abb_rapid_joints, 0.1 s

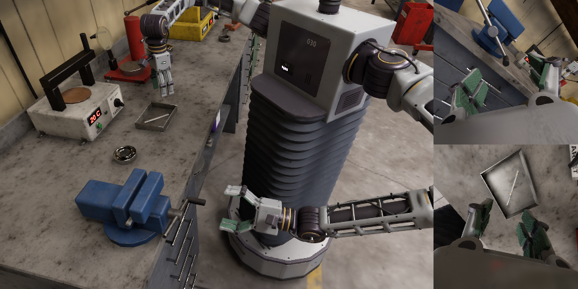R joints 122 72 -120 120 -81 86 -137, 472 -321 141, 0 0 -100, 3 -100 0, 60. L joints 75 77 -120 116 69 38 -125, 526 217 40, 71 -71 0, -35 -35 87, 90. Torso joints 346. Camera 801 605 685, -40 -64 -66, -85 52 1
T_ROB_R: MoveAbsJ [122.0,71.7,-120.0,119.6,-81.1,85.7,-136.5], vmax, fine, tool0;
T_ROB_R: g_MoveTo 59.7;
T_ROB_L: MoveAbsJ [75.2,77.5,-120.5,116.2,69.2,37.7,-124.6], vmax, fine, tool0;
T_ROB_L: g_MoveTo 89.8;
Set_torso [345.7];

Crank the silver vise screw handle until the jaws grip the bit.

T_ROB_R: MoveAbsJ [122.0,71.6,-120.0,119.5,-81.1,85.6,-136.5], vmax, fine, tool0;
T_ROB_L: MoveAbsJ [75.2,78.7,-120.8,116.5,67.5,38.1,-123.4], vmax, fine, tool0;
